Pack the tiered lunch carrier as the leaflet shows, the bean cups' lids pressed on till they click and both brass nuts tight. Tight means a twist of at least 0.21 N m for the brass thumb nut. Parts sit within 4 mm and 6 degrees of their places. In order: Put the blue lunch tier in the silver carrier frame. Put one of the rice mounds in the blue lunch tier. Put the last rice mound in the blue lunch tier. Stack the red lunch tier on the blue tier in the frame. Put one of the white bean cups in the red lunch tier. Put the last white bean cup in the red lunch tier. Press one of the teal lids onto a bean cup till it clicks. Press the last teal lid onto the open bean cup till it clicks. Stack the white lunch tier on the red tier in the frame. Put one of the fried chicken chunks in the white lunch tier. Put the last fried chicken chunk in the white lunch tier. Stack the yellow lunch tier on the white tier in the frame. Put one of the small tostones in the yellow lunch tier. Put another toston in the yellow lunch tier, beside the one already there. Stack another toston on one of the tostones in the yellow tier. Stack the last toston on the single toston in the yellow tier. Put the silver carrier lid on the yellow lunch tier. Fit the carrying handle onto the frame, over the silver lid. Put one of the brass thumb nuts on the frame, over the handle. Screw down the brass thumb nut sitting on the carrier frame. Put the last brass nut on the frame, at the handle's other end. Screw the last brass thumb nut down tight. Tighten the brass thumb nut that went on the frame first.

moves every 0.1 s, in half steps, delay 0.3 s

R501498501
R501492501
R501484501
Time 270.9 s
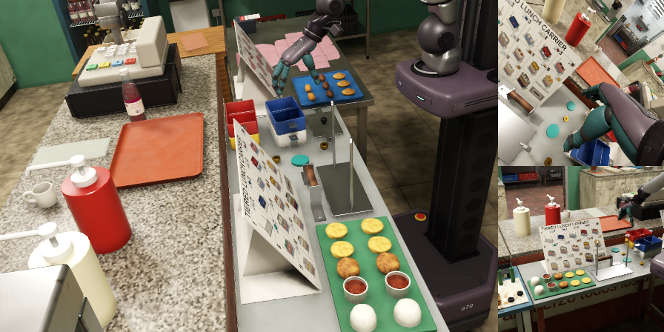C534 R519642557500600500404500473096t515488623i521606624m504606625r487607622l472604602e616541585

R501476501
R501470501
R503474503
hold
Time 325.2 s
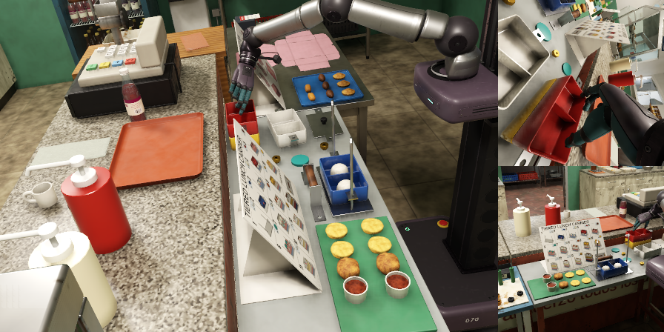C534 R469681615454589496507500400084t515491624i521602625m505579623r490540566l479539559e555601598

R501500499t500511501i500488501m500489499
R503504497t500516501m500489500
R503512497t499514501i500488500m500488500
R503522497500498503500t499512500i500490500m500488500
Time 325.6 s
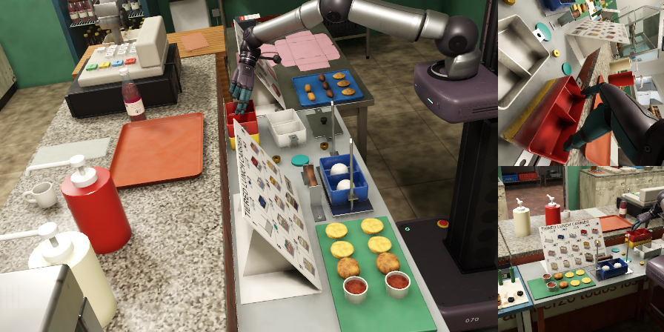C534 R469681615454589496507500400096t515488623i523605624m506606626r490540566l479539559e555601598

R503532497500496503500t500513500i500489500m500488500
R503540497t500513500i500489500m500488500
R503540497t500511500i500489500m500488500
R501534499500498500500t500509500i500488500m500488500
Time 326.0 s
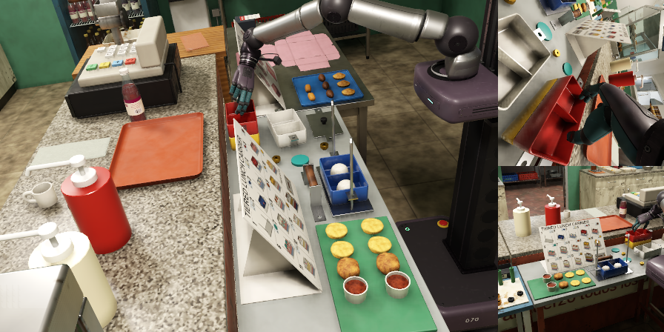C534 R469683615453588496507500400070t515505625i523590626m506590625r490540566l479539559e555602598

R503528500t500509500i500488500m500488500
R503524500t500509500i500494500m500495500
R503518500t500503500i500495500m500495500
R503514500t500503500
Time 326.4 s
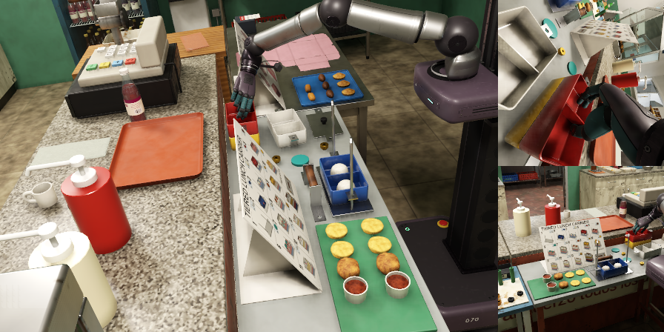C534 R469689614453588495509500400040t515519625i523575626m506574625r490540566l479539559e554605599

R503510500t501507498i500494499m500495499r500500499
R503506500t500505500i500494500m500495500r500501500
R503504500t500504500i500495500m500495500
Ri500495500m500496500r500500501
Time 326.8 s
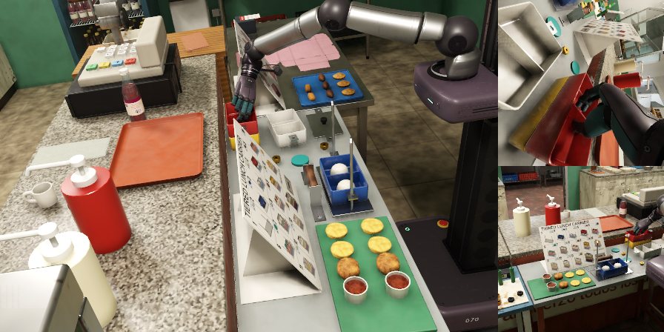C534 R469693614453588495509500400025t515526625i523567626m506566626r490540566l479539559e554608600

Rt500504500i500494500m500495500
R501498499t500504500i500495500m500495500
Rt500504500i500494500m500495500
Rt500504500i500494500m500495500
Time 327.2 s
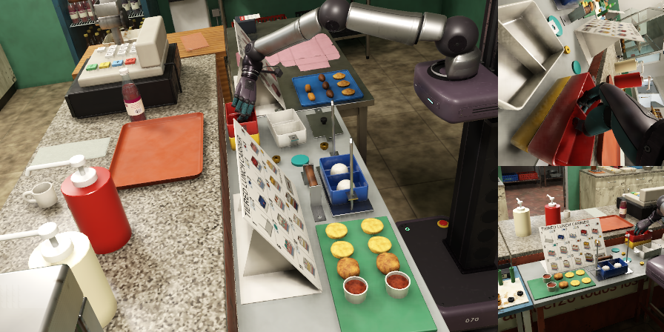C534 R470694614453588495509500400013t515532624i523560626m506560625r490541566l479539559e554608600

R504498499t500504500m500495500
Rt500505500i500498499
Rt500507498i499494498m500497498r500500499
Rt502520492i497488495m499492495r500500497l500500498
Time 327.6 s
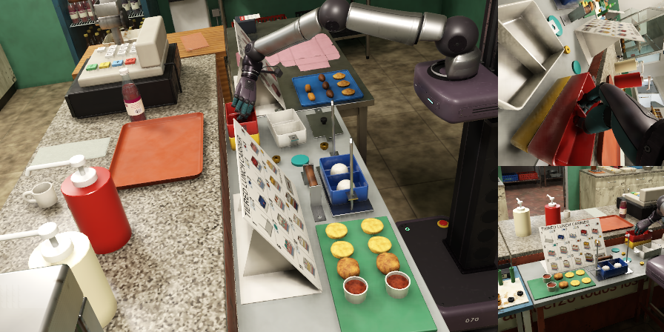C534 R469694614453588495509500400003t515536624i524554626m506554625r490540566l479539559e554609600

Rt504531484i495482492m499486491
Rt504533482i494481491m499485491r500500497l501500497
R501496499m500484491r500500497
R501482499t505532483i494481491r500500497l501501498e499496493
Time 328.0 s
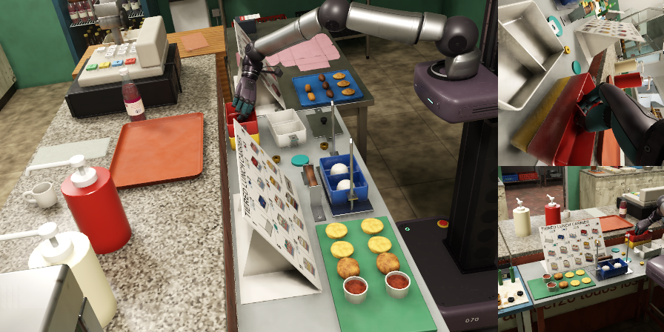C534 R470694614453588495509500400000t515538625i524552626m506552625r490540565l479539559e554608600

R501464499r500500497l500500498e502484487
R504430496r500500497l500500498
R507402493
R516376485r500501497l500501498
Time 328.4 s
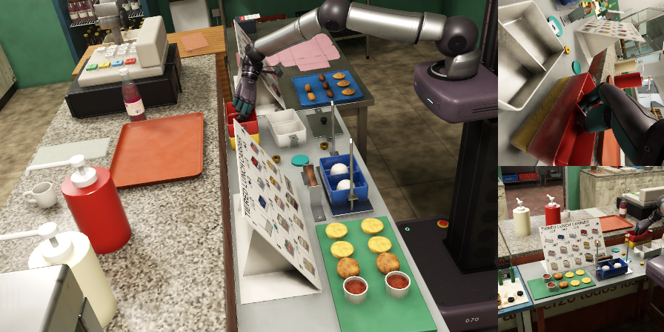C534 R470694614453588495509499400000t515539624i525551626m505551625r490540561l479540556e554608600

R522364477
R533360465e535398455
R541364453t505533483r499501499l500501499e541396447
R553372439497500500500e550396439
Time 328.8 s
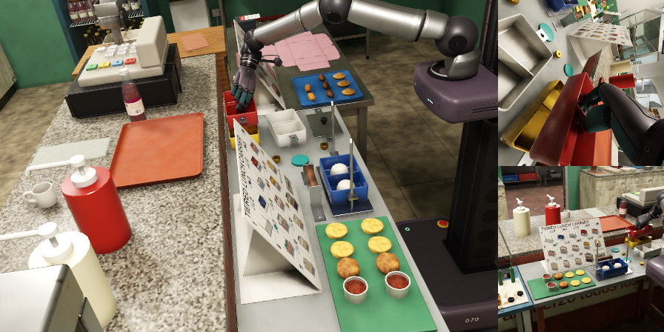C534 R470681614453588495509500400000t515539624i525550626m505551625r491540558l479540553e555599597

R560382430
R571394420i493482491r500502499l500501499
R577406412
R583418407499500499500
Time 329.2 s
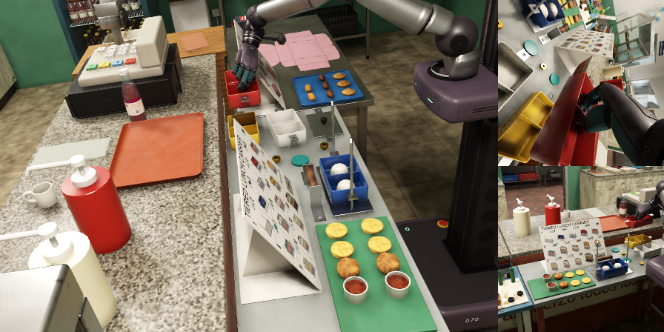C534 R476659607453588495509500400000t515539624i525550626m505551625r490541557l478541552e562582589

R586428401497500500500
R589438398e598422444
R592448396496500498500e602428449
R595456393
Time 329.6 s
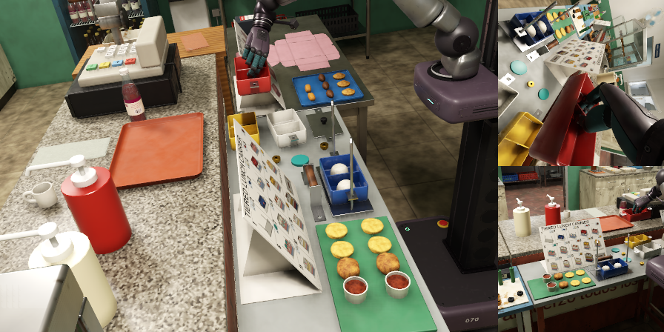C534 R487643593452588494509499400000t515539624i524551626m505551625r490543556l478542551e575565579

R596464392
R596468392497500500500
R598474390
R598478390496500498500
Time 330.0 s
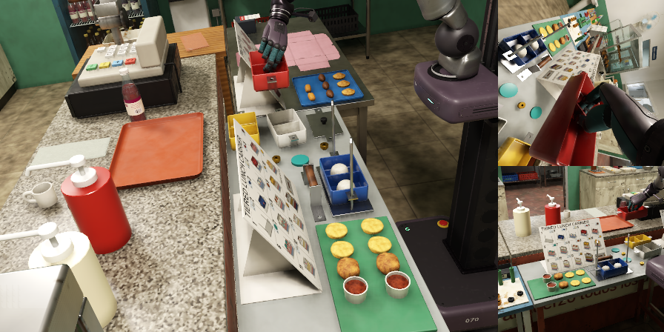C534 R501635577453588493509497400000t515539624i524551626m505551625r490543556l478542551e591553570

R598484388
R598488388
R598492390497500500500
R598498390
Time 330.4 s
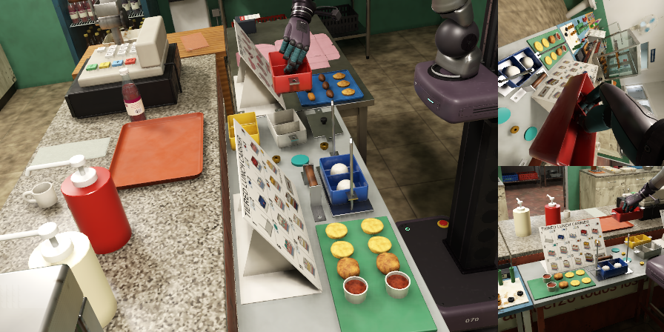C534 R516630559453588492508496400000t515539624i524551626m505551625r490543556l478542551e610544568

R596510395496500501500
R587536403
R577566418
R552596445
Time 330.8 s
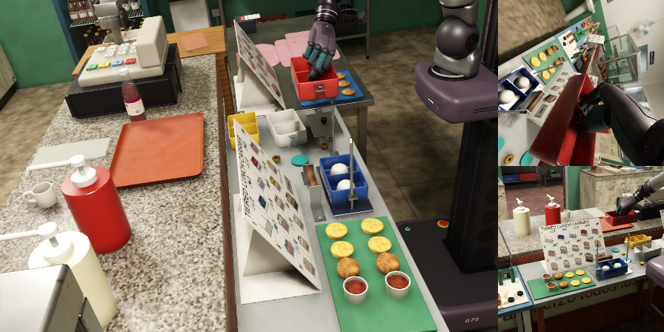C534 R532629540453588491508494400000t515539624i524551626m505551625r490543556l478542551e627541572

R531610469499498499500
R515598489
R506572500
R503540503
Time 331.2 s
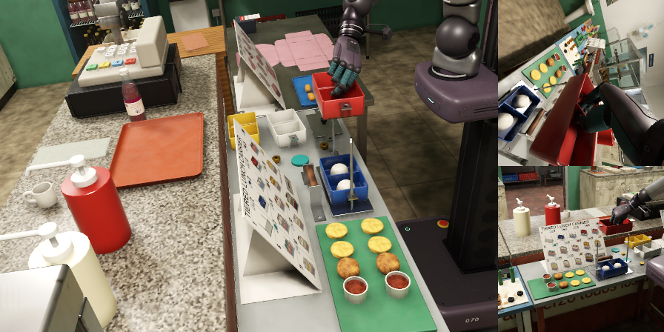C534 R544638526453587490508493401000t515539624i524551626m505551625r490543556l478542551e632540574

R503518503
hold
hold
hold
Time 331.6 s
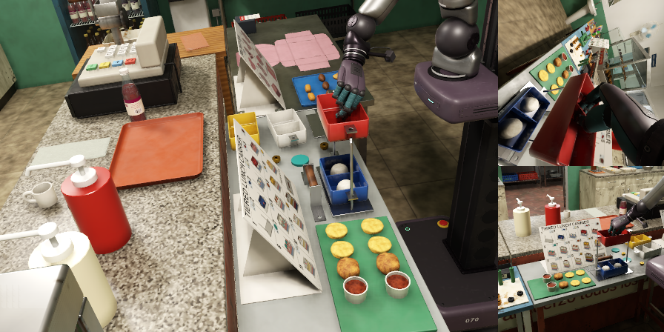C534 R545652524453588489509493401000t515539624i524551626m505551625r490543556l478542551e622542568

hold
hold
hold
R503498506
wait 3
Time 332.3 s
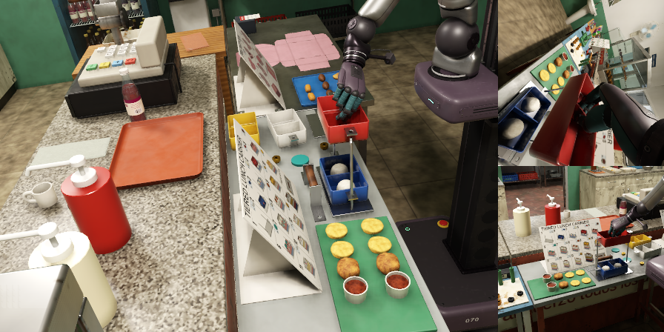C534 R546653524453588489509493401000t515539624i524551626m505551625r490543556l478542551e621542568

hold
R501504501
R501512501500498497500e485506484
R500520503
R500526503500496497500
R500526503
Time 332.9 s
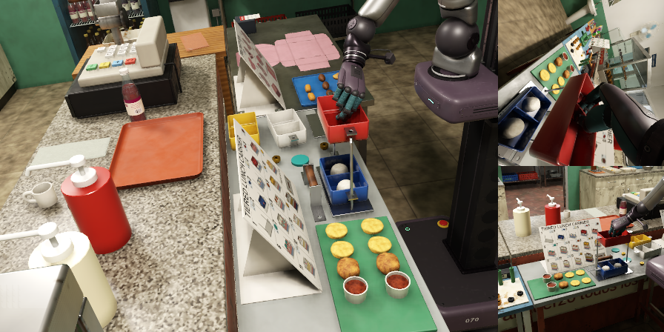C534 R546653525453588489509493401000t515539624i524551626m505551625r490543556l478542551e621542568

R503522503
R503514503
hold
Rt504533483i494480491
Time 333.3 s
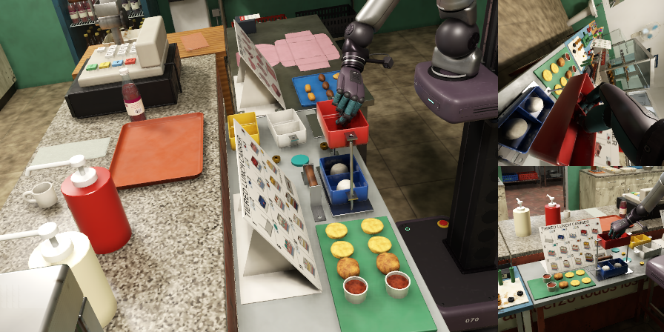C534 R545657525455588489511493401000t515539624i524551626m505551625r490543556l478542551e617543564

hold
hold
R503512503
R503526503
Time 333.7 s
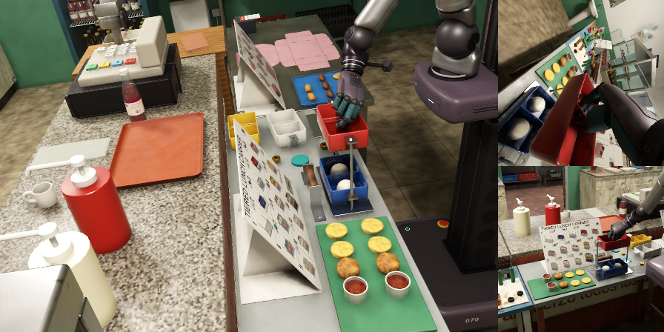C534 R545659525455588488511493401000t515539624i524551626m505551625r490543556l478542551e615544563

R504534502e471516464
R503532503e477518445
R505538506499502496500e481532404
R505536506e493552355
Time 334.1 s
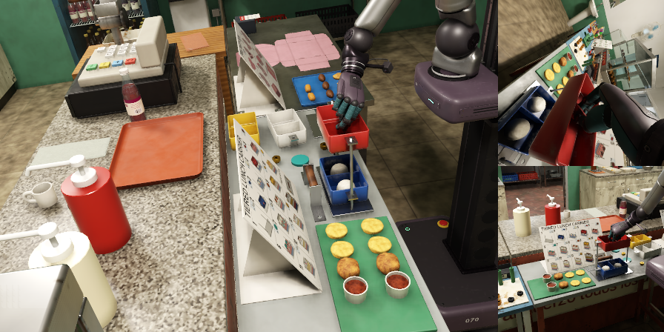C534 R545661524455588488511492401000t515539624i524550626m505551625r490543556l478542551e614544563

R503526503501500501500e512570328
R501516501e518568349
R501512501501498507500e511560390
R501516501e501554418
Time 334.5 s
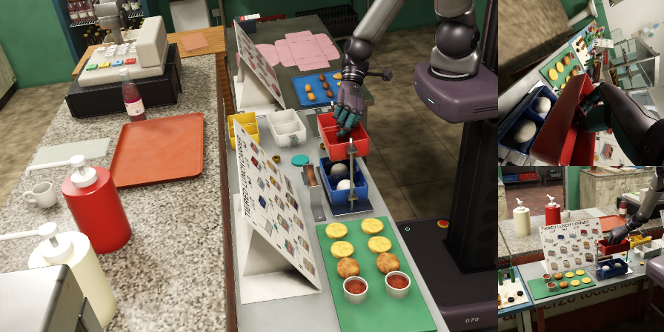C534 R546667525457589488510491401000t515539624i524550626m505551625r490543556l478542551e610549549

R500522503e495558426
R501536501e491580409
R501558501e482624382
R501578501e478656374
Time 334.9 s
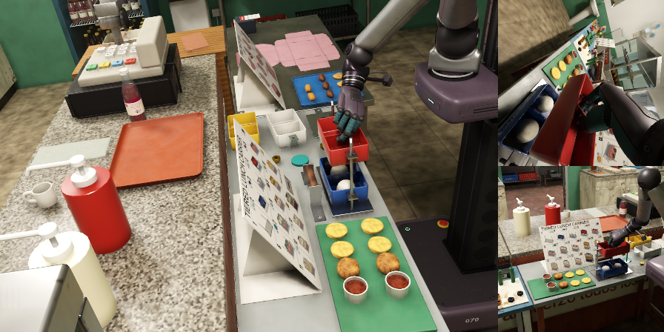C534 R546670524455589488510492401000t515539624i524550626m505551625r490543556l478542551e612559529

R503580500500500503500e480654394
R506570500e487626426
R505554503e491594451
R505540503e493568468
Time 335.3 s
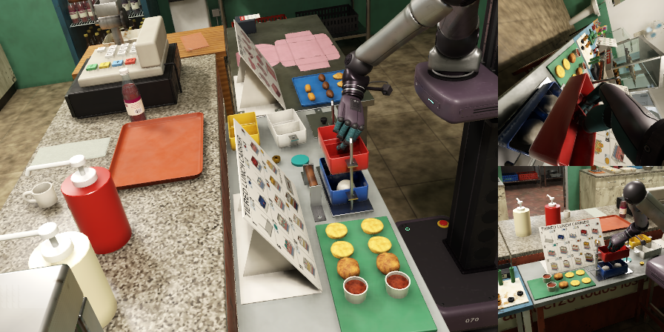C534 R546679524455589488510492401000t515539624i524550626m505551625r490543556l478542551e609575512

R504526504e498552477
R504514504e502540482
R504508504e505536485
R503504506e505530488
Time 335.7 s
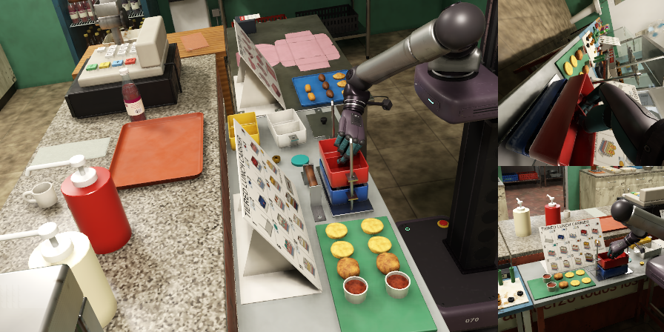C534 R546689524454588488510492401000t515539624i524550626m505551625r490543556l478542551e607593502

Rt505534482i493480490e503522492
hold
hold
hold
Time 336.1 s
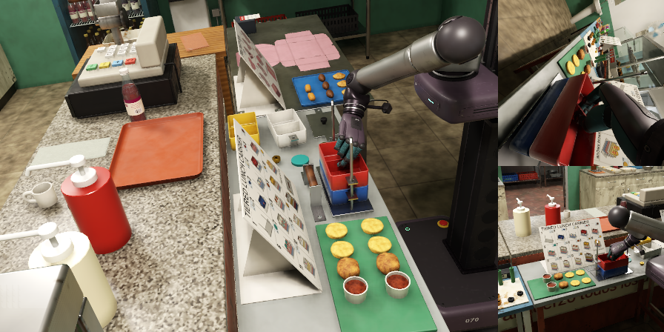C534 R546691524454588488511492401000t515539624i524550626m505551625r490543556l478542551e607599499

Rt503525489i495485493m500489493
R504496504t501507498i499496499m500497499
R504484504t500499500i500501500m500501500
R504466504t500497500i500503500m499503500
R503432503t500495499i500506500m499505499
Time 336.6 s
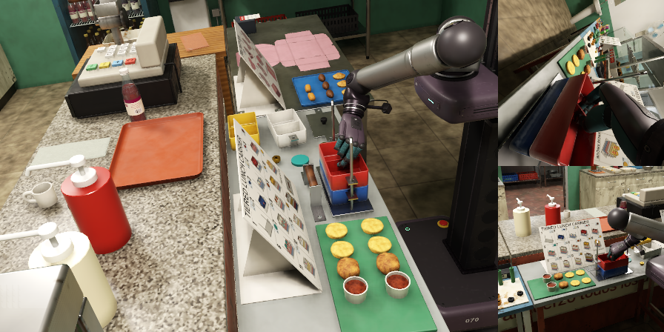C534 R546691524454588488511492401000t515539624i524550626m505551625r490543556l478542551e607601498

R501402501t500488500i500516500m500513500r500499502l500500503e549434512
R500376497499502499500t500490500i499518497m501511500r500498506l501498505e566422516
R502364493499504499500t500496500i499511498r500499504l501497506e580418523
R504358486500506497500i500503499m501502500r500499506l500499503e591420526
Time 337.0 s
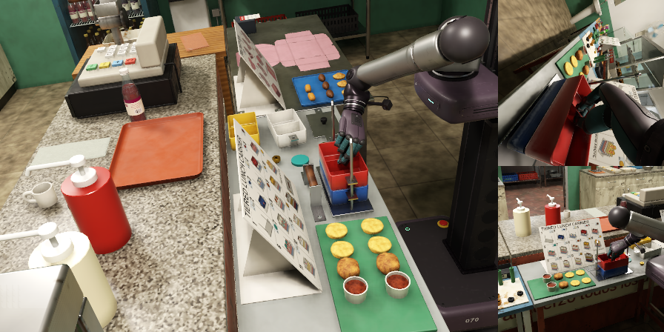C534 R546687525454588488511492401003t515535624i524552626m505555625r490543556l478542551e609597499

R507356478500508497500r500499505l500500502e600428528
R509360462499512496500r500498503l500500502e611444524
R510372442499516493500r500500502e617464519
R514402414496524490500r500500501e621494506
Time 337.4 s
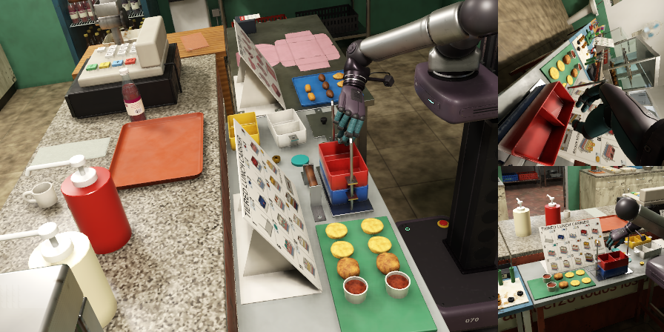C534 R546666523454588489509492401024t515527624i523567625m506565625r490541562l478540557e621585502

R517436390496530487500t500493500i500506500m500507500l501500501e621520496
R521468371495536486500e615540491
R521488368495536486500l500499501e601542493
R517498402496528490500e567504515
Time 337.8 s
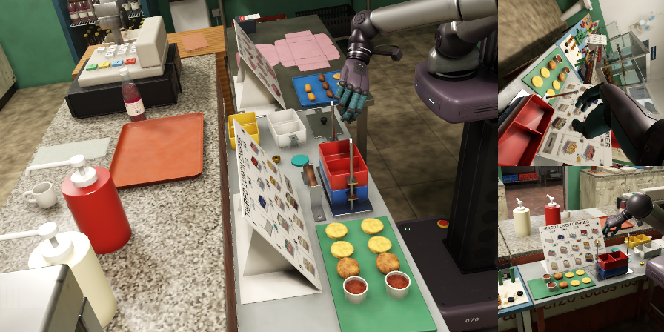C534 R547646515457590492501491400023t515528624i524566625m506565625r490540565l478540559e639577505

R510500445e533456540
Re505418563
Re490404576
Re481402584
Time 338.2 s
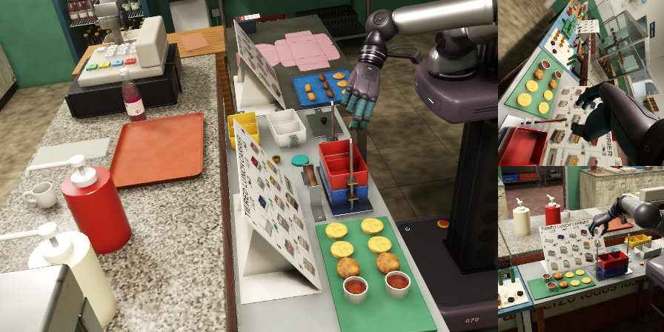C534 R550642495463593498481491402036t515521624i524572625m506572625r490540566l478539560e655582505

R503498500500500500500e474408588
Re468414590
R501498501e461422591
Re457430593
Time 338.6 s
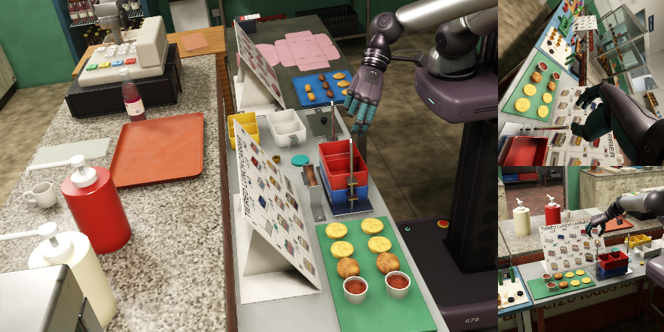C534 R551643493464593499478490403036t515521624i524572625m506572625r490540566l478539560e655568515

Re454438590
Re453446588
Re453456582
Re455464576
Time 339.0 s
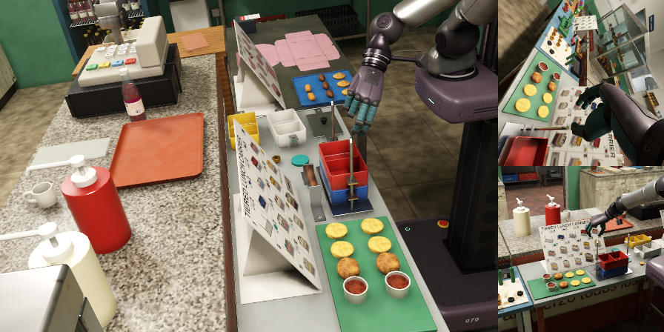C534 R551643492465593499478490403036t515521624i524572625m506572625r490540566l478539560e649555530

Re457470569
Re459476562
Re463482555
Re468486548
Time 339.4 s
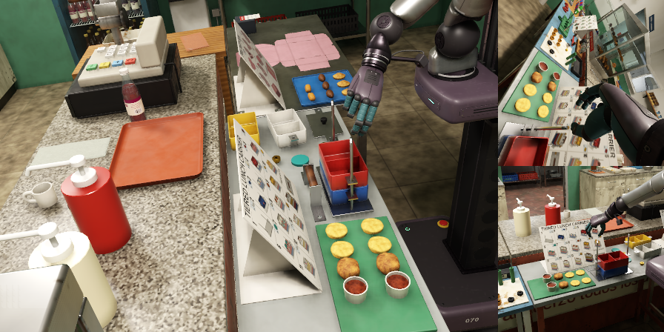C534 R551643493464593499478490403036t515521624i524572625m506572625r490540566l478539560e642547544

Re471490542
Re472492538
Re476492533
Re477494529
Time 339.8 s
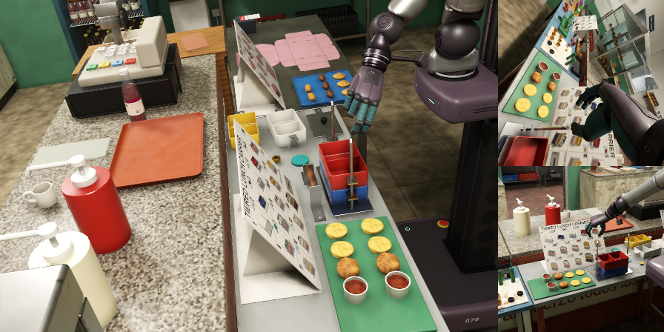C534 R551643492464593499478490403036t515521624i524572625m506572625r490540566l478539560e635544553

Re479496527
Re480496526
Re480498523
hold
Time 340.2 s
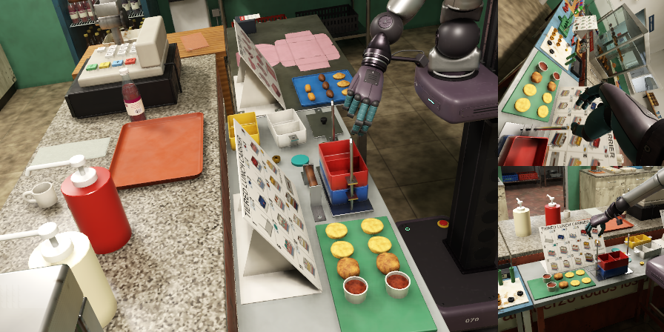C534 R551643492464593499478490403036t515521624i524572625m506572625r490540566l478539560e631542559

Re483498520
hold
R504500486499504499500t500489500i500512500m500511500e483500508
R508504452499514493500t500485500i500516500m500516500e487506474
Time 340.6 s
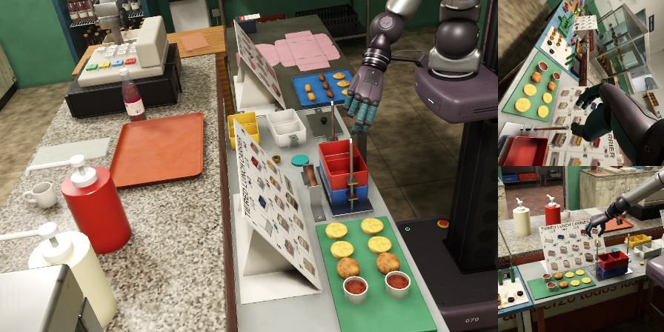C534 R551643493464593499478490403036t515521624i524572625m506572625r490540566l478539560e628542562

R513510416498524489500e495512437
R517516388496530487500i500506500e511522399
R520520369495536486500e534536367
R521526362495538486500
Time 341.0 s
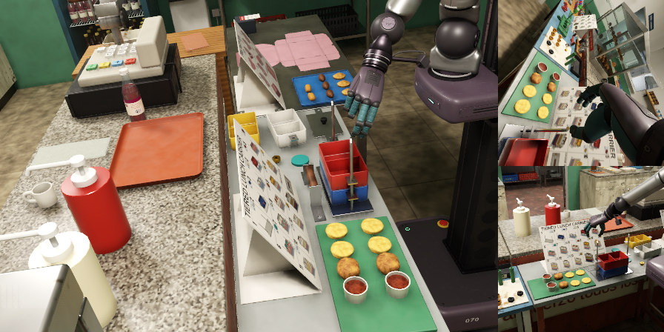C534 R551643490465594499476490403054t515513624i524582625m506582625r490540566l478539560e626542563

R523532361495540486500
R521542365495538486500
R521552368495538486500
R519564375496536487500
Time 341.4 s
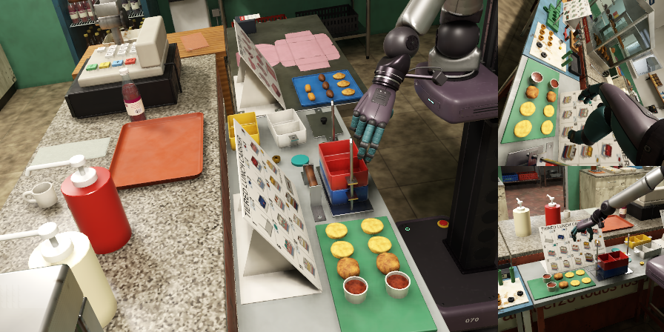C534 R554647471474597504458492409067t514506624i524588625m506588625r490540566l478539560e629547544

R520578382496534487500
R520592393495530488500
R518606406496526490500
R513618421498522491500
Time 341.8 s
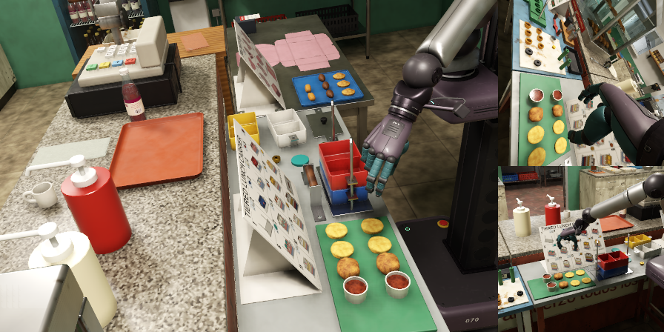C534 R557655449483598506439495421067t514506624i524588625m506588625r490540566l478539560e639562520

R510626437498518491500e502624428
R507628456497514494500
R504624472
R504602486
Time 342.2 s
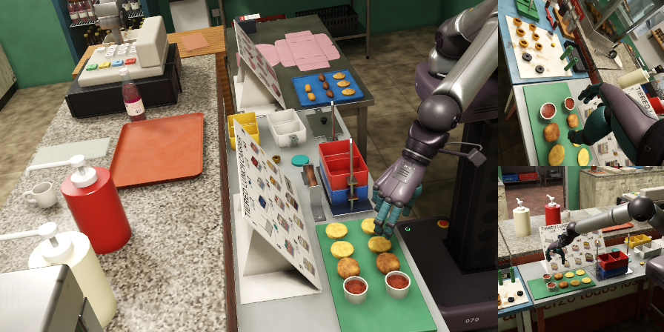C534 R560671433491599507428498431067t515506624i524588625m506588625r490540566l478539560e643581503

R502578493497502500500
R501546499
R501524501
hold
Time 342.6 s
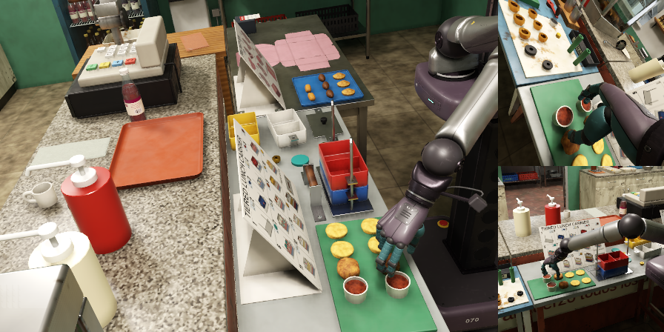C534 R561691427494600507424500436067t515506624i524588625m506588625r490540566l478539560e642598495

hold
hold
hold
Ri499501500m500499500
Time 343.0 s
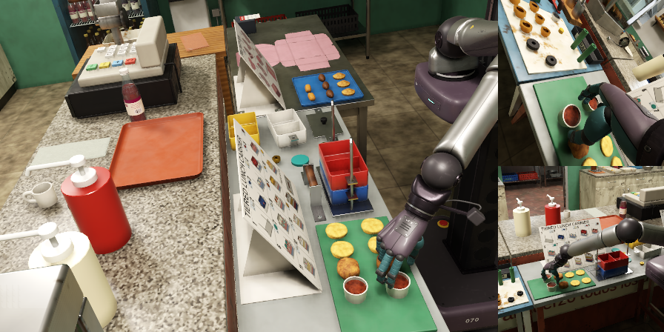C534 R561697426494600506423499436067t515506624i524588625m506588625r490540566l478539560e641601494

Rt501496501i498505501m500488497
Rt500490501i495511501m499470484
Rt501485499i494514499m499462466
Rt500487498i494511497m501470456
Ri496506498m501486467
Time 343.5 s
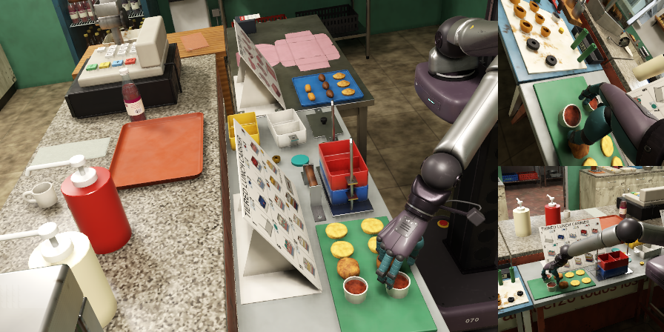C534 R561697426494600506423499436067t515503624i522592626m506580623r490540566l478539560e641601494

Rt500496499m501496485
Rm500500495
hold
R501502501t500515502i500491502m500500499
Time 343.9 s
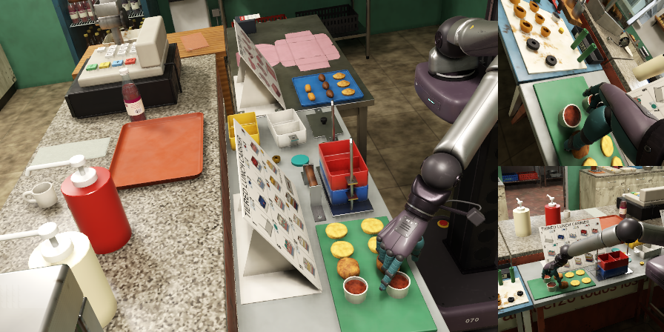C534 R561697426494600506423499436071t515489623i516606624m506544577r490540566l478539560e641601494

R499510501501500499500t500518502i500488502
R497522500i500486501
R497530500t500501500i500497500
R499534501t500501500i500499500
R501530501t500504500i500498500
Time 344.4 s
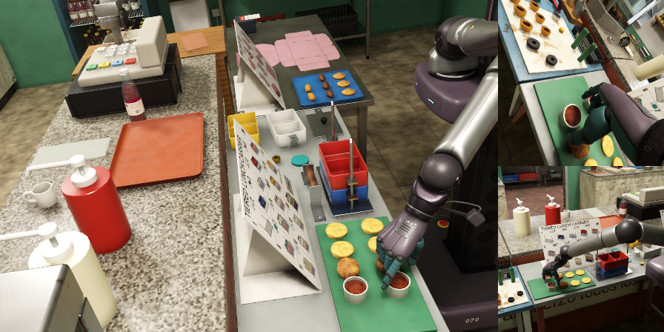C534 R561698426494600507423500436052t515503625i515595626m506544574r490540566l478539560e641602493

R501524501t500511500i500492501m500500498r500500498l501501498
R501516501t500503500i500496500m501500500r500500501l501500500
R501508501t500502500i500497500m500500501r500500501
Rt500502499i500499499m500500501r500500501
